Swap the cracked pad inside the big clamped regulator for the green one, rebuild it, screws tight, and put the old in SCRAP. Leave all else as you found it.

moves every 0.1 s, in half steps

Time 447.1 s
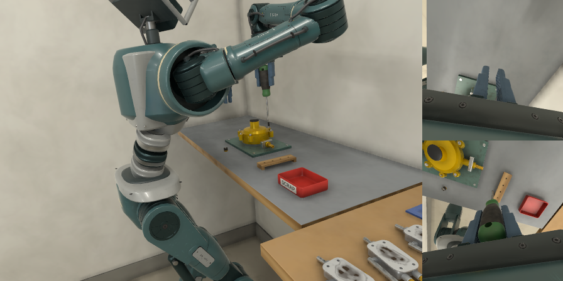C517 R543527497500600497583499444032e567485424 L514555601500600499585501552014e441507606

R454502620502470499500e486488628 L476522603503456500500
R453504621502468499500e476494628 L483528575501466502500
R451506622501466502500e467498623 L490532546500478500500
R453508621501464502500 L496522521502490499500
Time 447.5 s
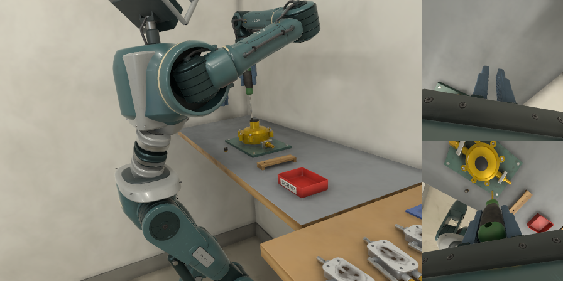C517 R533528519500600497593499463032e563484452 L511560615500600499572501569014e437509606

R456512616502462499500 L499510506
R462516601502462499500
R470520585502466499500
R482522555503478500500
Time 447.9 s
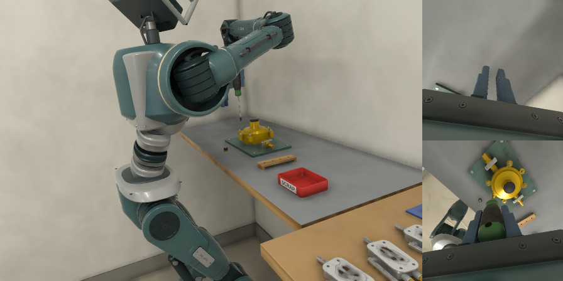C517 R523532543501600498600498492032e552486473 L511561615500600500572500570014e436509606

R492520529503488500500
R501510512
R502504503
hold
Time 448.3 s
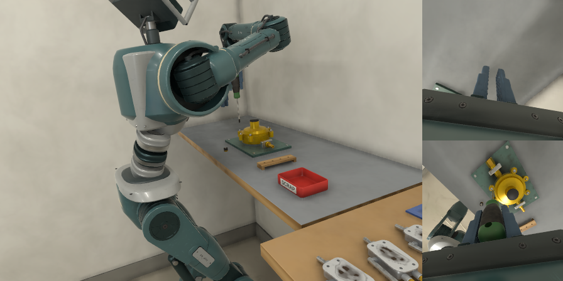C517 R523534545501600499600499495032e550488476 L511561615500600500572500570014e437509606

hold
hold
hold
R500510500
R500522500
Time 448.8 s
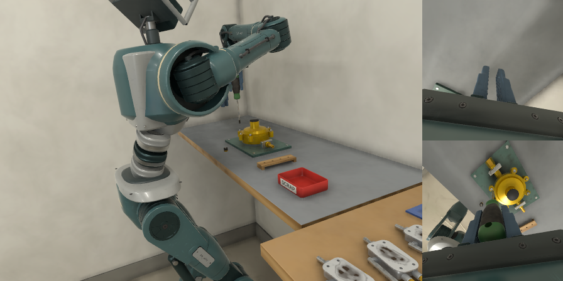C517 R523536545501600499600499495032e550489476 L511561615500600500572500570014e437509606

R500530500
R498528501
R498524501
R500518500
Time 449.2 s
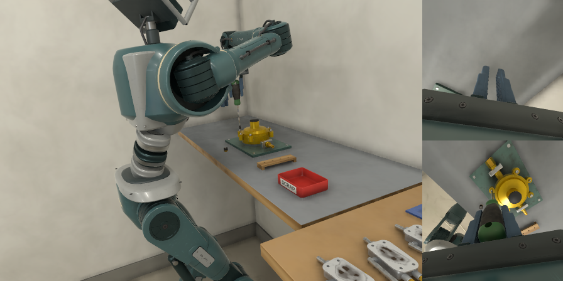C517 R523541545501600499600499495032e551492477 L511561615500600500572500570014e437509606

R502510499
R502510499497500500500
hold
hold
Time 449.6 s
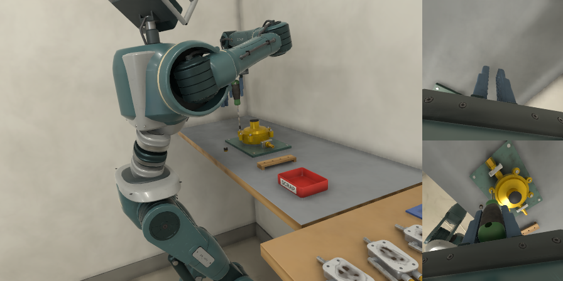C517 R523541545501600499600499495032e551492477 L511561615500600500572500570014e437509606

R502510499499550498500 L500500500
R502510499499600498500
R502510499500618500500e498484497
R502510499500620500500
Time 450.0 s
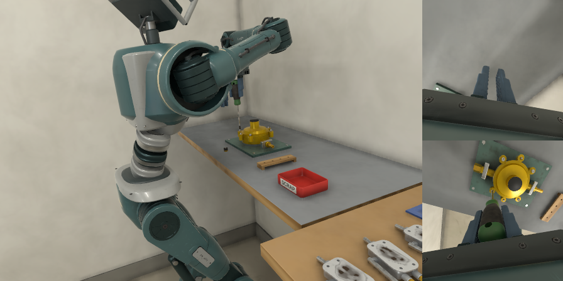C517 R523541545500600499574500432032e551489476 L511561615500600500572500570014e436509606

R499510498497620500500
R500510500497620500500
R500510497497622500500
R500510497498622501500
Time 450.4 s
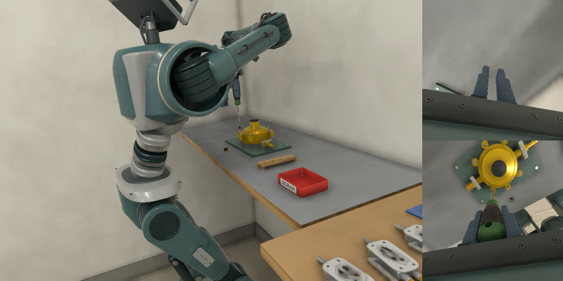C517 R523541546498600500493500400032e550486475 L511561615500600500572500570014e436509606

R500510497498622501500
R499510498498620501500e493478495
R497510500498620501500e490474497
R497510500498622501500e489476499
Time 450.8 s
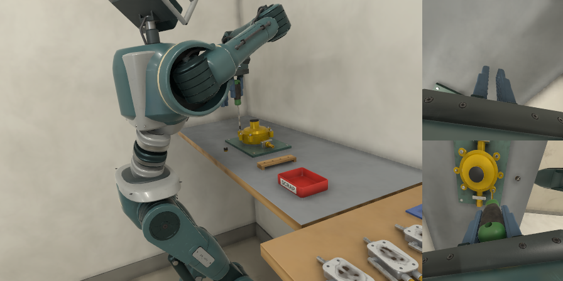C517 R523541545499600501418500443032e549481474 L511561615500600500572500570014e436509606

R497510500498622501500e489478499
R497510500501622502500e488476497
R496510501501620502500e486476498
R497510502501620502500e483474498
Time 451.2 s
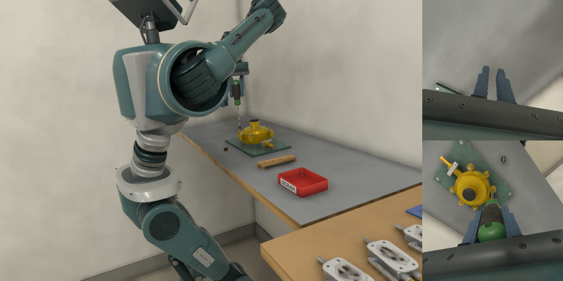C517 R523541545501600501404500529032e546475473 L511561615500600500572500570014e436509606

R497510502501622502500
R497510502504622502500
R497510502504622502500
R498510504503620500500
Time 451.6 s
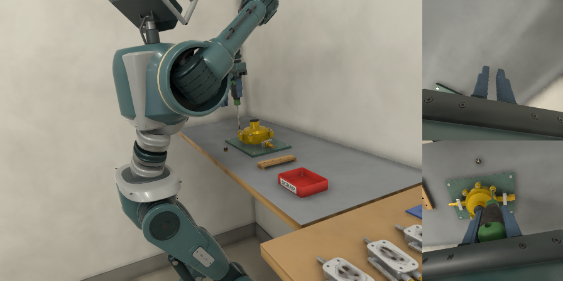C517 R523541545501600501463500593032e541469474 L511561615500600500572500570014e436509606

R498510504503622500500
R500508503504614499500
R501502504504572499500
R500494503502518499500
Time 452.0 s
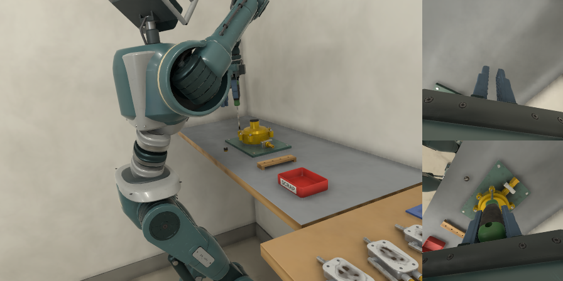C517 R523541545502600500526499597032e535464474 L511561615500600500572500570014e436509606

R500490503502458499500
R500494500500410500500e521514494
R500498500498390501500
R500498500501386502500
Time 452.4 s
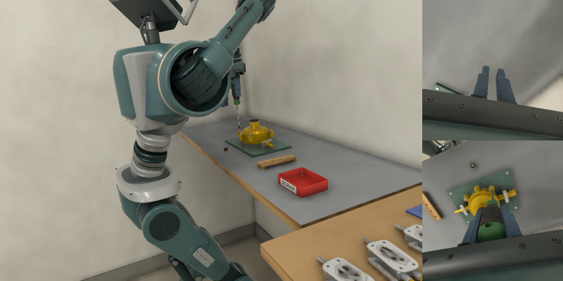C517 R523540546501600502462499593032e539467474 L511561615500600500572500570014e436509606

R500500500501386502500
R500500500500386500500
R500500500500386500500
R498500501498386501500
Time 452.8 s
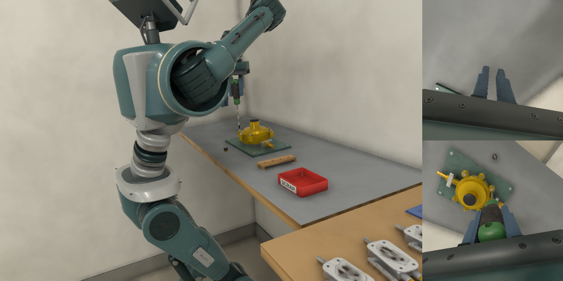C517 R523540545499600502405498532032e545474473 L511561615500600500572500570014e436509606

R500500500498386501500e514524504
R500500500500386500500
R499500498500386500500
R499500498500386500500
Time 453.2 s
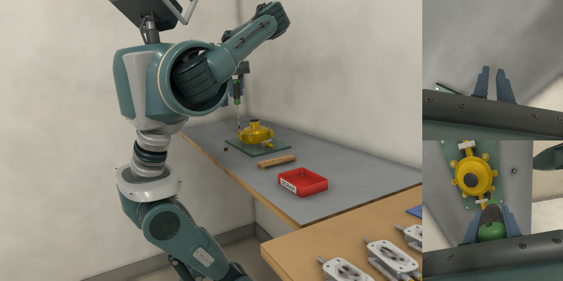C517 R523540545498600501414499449032e548479474 L511561615500600500572500570014e436509606

R500500500500386500500
R500500500498386501500
R499500498498386501500
R500500500500386500500
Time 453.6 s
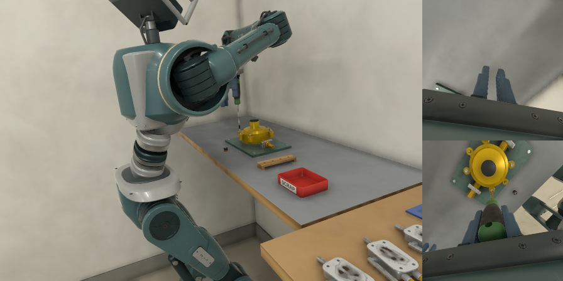C517 R523540545498600499482499402032e550485475 L511561615500600500572500570014e436509606

R500500500500386500500e501514504
R500500500498386501500
R500500500498386501500
R502500499500386500500
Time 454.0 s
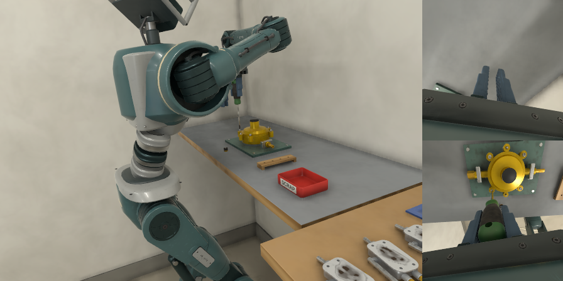C517 R523540545499600498562499421032e550489476 L511561615500600500572500570014e436510606

R500500500500384500500
R500502500500392500500
R500508500500434500500
R500514500499476498500
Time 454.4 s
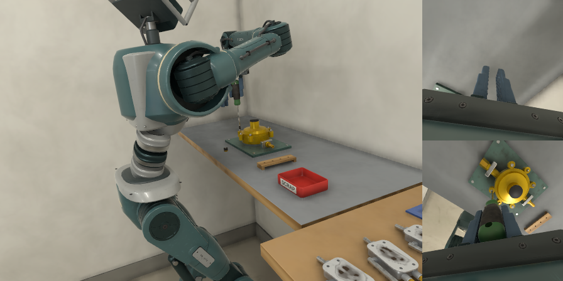C517 R523541545501600498596499471032e551492477 L511561615500600500572500570014e436509606

R500510500
hold
R503506500500502500500
hold
